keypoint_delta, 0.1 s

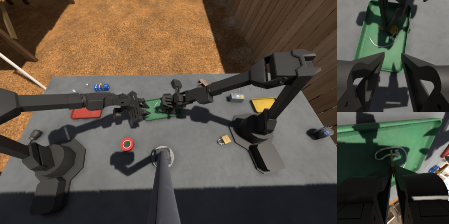R -26 625 367, -59 78 22, -81 -55 -21, 1. L -105 581 317, 53 82 20, 30 4 -95, 30. Camera 1509, 0 88 47, 100 0 0

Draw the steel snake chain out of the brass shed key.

R506504501487492494495496497 L505501502499499500499499500
